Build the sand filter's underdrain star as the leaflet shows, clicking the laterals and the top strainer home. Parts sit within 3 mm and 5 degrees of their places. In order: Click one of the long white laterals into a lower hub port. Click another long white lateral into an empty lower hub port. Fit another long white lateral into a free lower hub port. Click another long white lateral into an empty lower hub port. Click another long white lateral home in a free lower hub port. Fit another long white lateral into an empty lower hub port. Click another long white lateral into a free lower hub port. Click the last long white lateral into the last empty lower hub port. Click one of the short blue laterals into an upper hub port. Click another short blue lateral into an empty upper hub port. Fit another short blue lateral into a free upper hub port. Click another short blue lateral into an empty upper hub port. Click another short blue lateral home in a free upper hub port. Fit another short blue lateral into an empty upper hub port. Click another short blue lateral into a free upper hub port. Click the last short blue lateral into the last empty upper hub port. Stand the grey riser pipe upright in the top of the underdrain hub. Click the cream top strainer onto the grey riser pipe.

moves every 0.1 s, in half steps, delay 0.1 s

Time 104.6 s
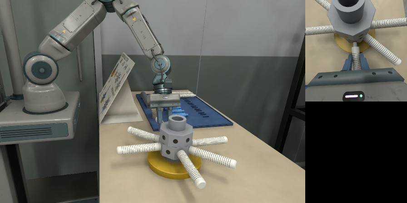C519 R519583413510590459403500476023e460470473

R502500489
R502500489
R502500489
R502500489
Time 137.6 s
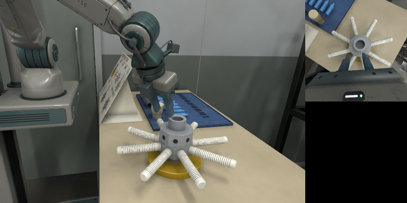C519 R514554384529590533575500434038e418461376

R519508617494522509500
R521516616493522510500
R522522615493522510500
R521528616493524510500
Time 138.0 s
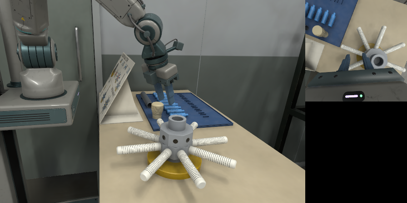C519 R518554412527594522562500421038e429450393

R521532613493524510500
R521536613495522511500
R521540613495522511500
R521544611495524511500e571516587
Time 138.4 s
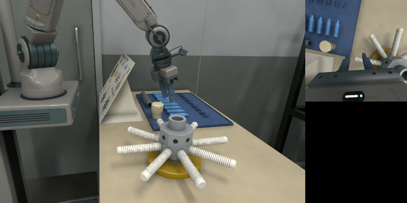C519 R522561437524596513548501412038e444446413

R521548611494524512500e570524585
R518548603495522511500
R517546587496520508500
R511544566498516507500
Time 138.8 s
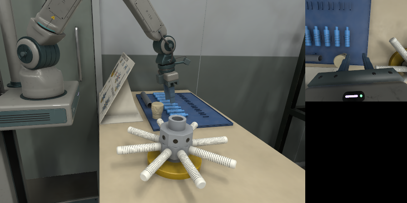C519 R526571460518598506532501405038e459451432

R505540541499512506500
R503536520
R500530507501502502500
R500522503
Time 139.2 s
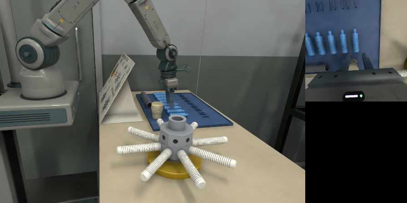C519 R527580470514599504523501403038e466457441

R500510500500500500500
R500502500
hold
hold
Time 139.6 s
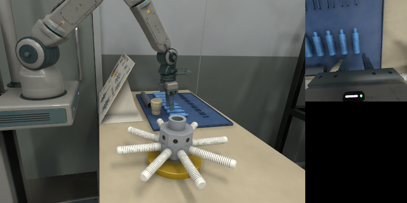C519 R527583471514599504523501403038e468459442

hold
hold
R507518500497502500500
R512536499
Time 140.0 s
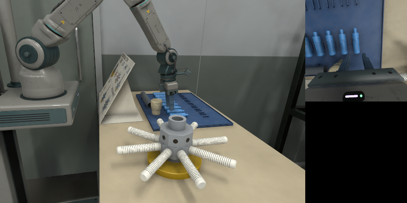C519 R527583471514599504523501403038e468459442

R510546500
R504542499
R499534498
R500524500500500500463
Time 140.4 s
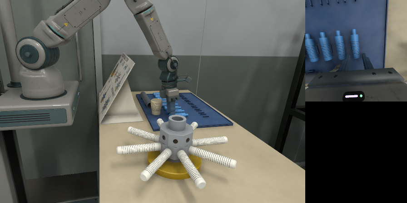C519 R529591471514599503522500402038e473464444

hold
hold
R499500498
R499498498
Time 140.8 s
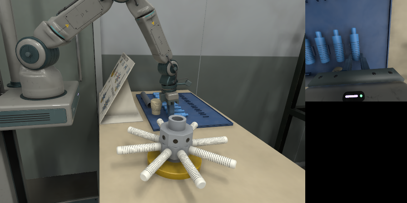C519 R529594471514599503522500402023e474466445

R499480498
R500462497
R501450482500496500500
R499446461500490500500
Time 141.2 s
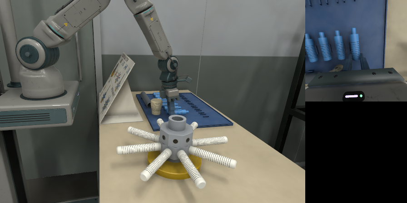C519 R529589470514599503522500402023e472463444

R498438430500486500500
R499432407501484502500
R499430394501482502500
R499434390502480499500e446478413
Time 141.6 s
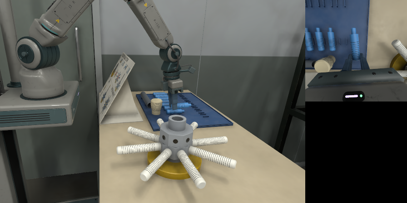C519 R529575454513599504532500405023e464456432

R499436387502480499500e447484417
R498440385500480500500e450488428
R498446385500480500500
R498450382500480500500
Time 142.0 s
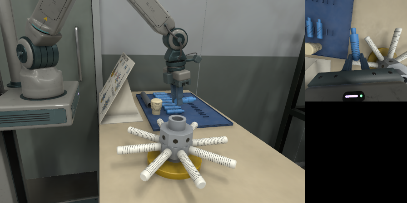C519 R529562429513599506546500411023e453452414

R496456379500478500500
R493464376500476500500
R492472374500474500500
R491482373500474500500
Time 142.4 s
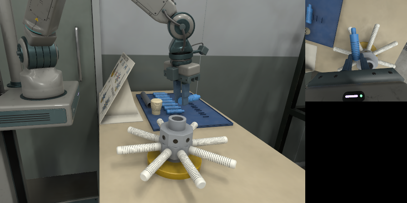C519 R529553403511599508560500420023e445453402

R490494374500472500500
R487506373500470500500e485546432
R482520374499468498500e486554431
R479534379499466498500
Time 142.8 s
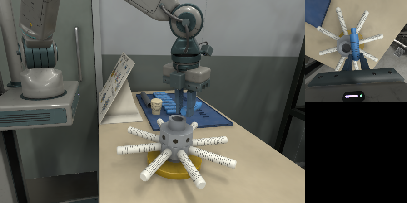C519 R527552376509599511576500435023e441461388

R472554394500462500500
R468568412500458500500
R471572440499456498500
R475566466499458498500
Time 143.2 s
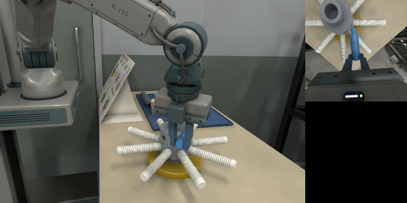C519 R521565354505599513591500459023e440474375

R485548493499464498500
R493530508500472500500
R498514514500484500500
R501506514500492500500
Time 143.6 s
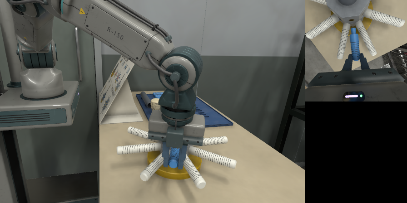C519 R518574352503599514598500482023e439481370

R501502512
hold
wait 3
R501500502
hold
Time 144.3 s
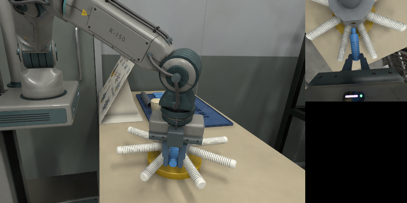C519 R518574354502599514599500484023e440481370

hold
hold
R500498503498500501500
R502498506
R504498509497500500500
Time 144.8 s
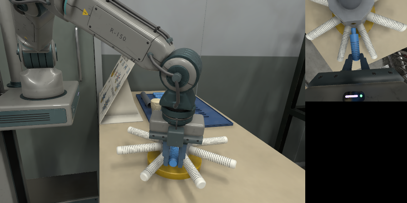C519 R518574354502599513599500484023e440481371

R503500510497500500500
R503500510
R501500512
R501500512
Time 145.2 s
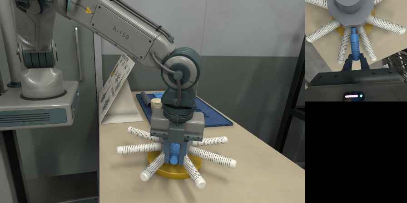C519 R519574357502599512599500484023e440480372

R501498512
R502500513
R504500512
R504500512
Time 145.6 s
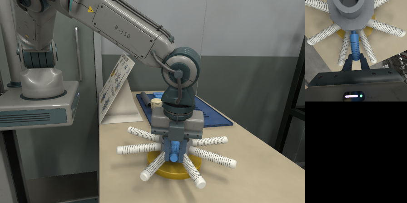C519 R519574359502599512599500484023e441479373

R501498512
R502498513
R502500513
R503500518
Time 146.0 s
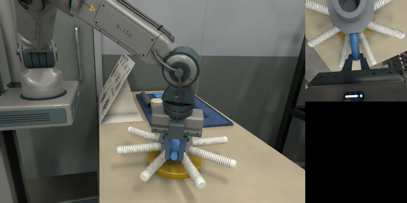C519 R520574360502599511599499484023e441478373

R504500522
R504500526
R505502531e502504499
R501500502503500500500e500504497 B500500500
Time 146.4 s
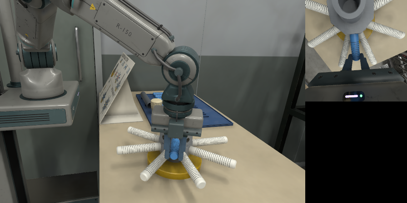C519 R519574361502599510599499483023e441477374

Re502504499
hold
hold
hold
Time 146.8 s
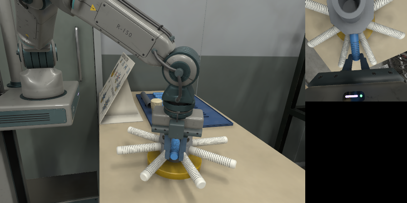C519 R520574361502599511599499484023e441477374

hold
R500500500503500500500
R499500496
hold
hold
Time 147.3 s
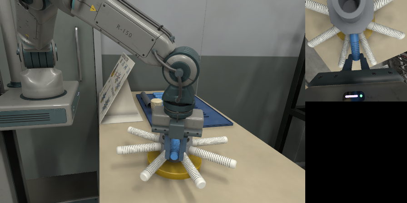C519 R520574361502599511599500484023e441478374

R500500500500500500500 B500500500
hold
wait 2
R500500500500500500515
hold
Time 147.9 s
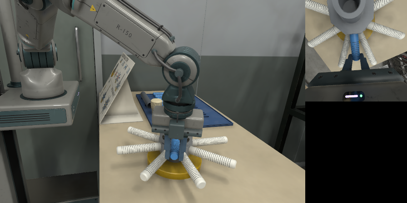C519 R520574361502599511599499484023e441478374

hold
hold
hold
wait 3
R499492498
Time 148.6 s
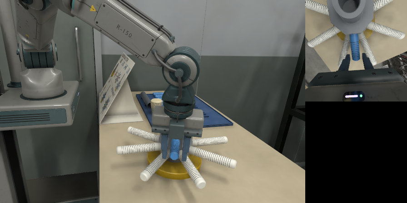C519 R520574361502599511599499484038e441478374

R499470496
R500452500500502500500
R500444517500510500500
R502444543498520501500
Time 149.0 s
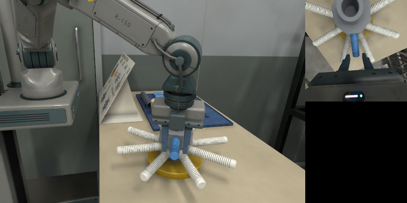C519 R520567361503599511598499483038e440475375

R507440574498528501500
R510440602497532502500
R511448616497534502500
R511460623498534504500
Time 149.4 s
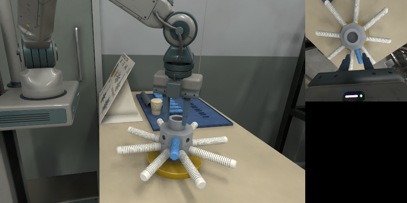C519 R521555378504600509593499463038e439462385

R513476627500534503500e513458565
R514490628498534501500e519468560
R516504627497534502500
R517512629498532504500
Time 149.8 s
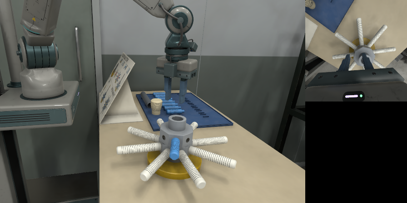C519 R523551405505600506580500440038e441452399

R517520629500532503500
R516524627500532503500
R516528627498532501500
R513534627497532502500
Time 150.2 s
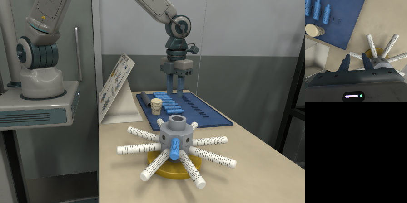C519 R526555430504600504566500425038e450450413

R508540623498532504500e548516562
R504544621500532503500e548522562
R502552618500532503500e547524567
R498556613498530501500e545528571
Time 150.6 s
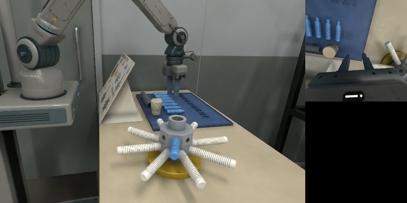C519 R527564460503600502544501410038e460453428

R496558600498528501500
R495554578500524503500
R497550550500518503500
R497544527500512500500
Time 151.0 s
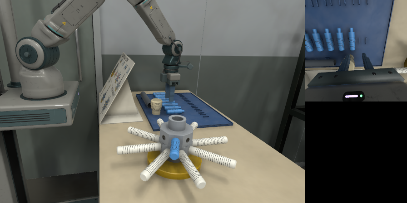C519 R526576479501600501526500404038e468459442

R498534511
R498522501
R502512499
hold
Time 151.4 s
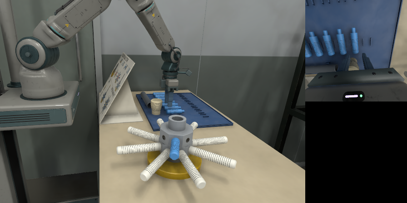C519 R526583482502600501523500403038e472463446

R500500500
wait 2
R500518503
R501536504
R501546504498502501500
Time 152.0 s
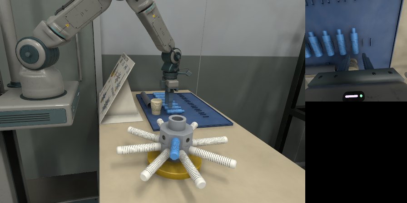C519 R526584482502600501523501403038e473464446

R501542502
R500532500
R502520499500500497463
R500510500
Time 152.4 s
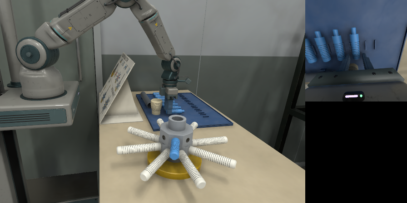C519 R526593482501600500522500402038e477469449

hold
hold
R500500500
R500486500
R500470500
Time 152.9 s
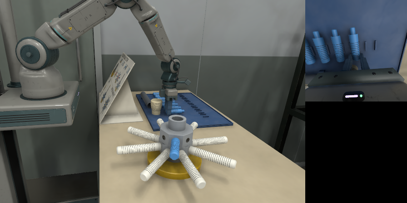C519 R526594482502600500522500402023e477470449

R499468498500510500500
R501476494498522501500
R509478489498536501500
R516476481500546500500e492488496
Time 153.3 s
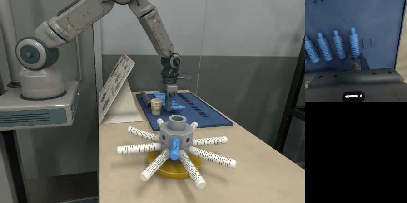C519 R526589482502600500514500401023e474466449

R518474470500550500500
R522474462500552500500
R528476457500552500500
R529478452500554500500
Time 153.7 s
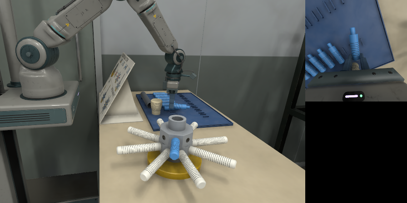C519 R530583476502600500479500402023e472464448

R531478448500554500500
R531478445499552498500
R531480445499552498500
R530480443498552501500
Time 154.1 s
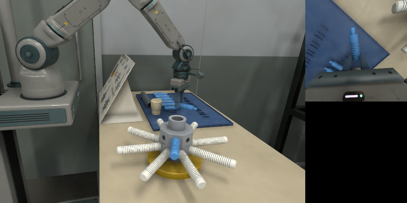C519 R536579467501600499446500416023e472463446

R531482440498552501500
R531484438500552500500
R528486437499552498500e507510480
R527488436499552498500
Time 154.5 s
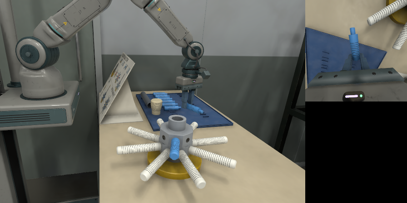C519 R544574453501600499415500447023e473464444

R526490437500552500500
R527492438500554500500
R524496438500554500500
R521500437499552498500
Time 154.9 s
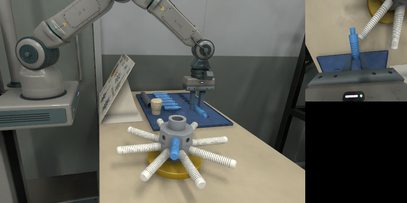C519 R550572439500600498401500483023e475467440

R520500439499552498500
R517502443498552501500
R514504445498552501500
R511506447500552500500
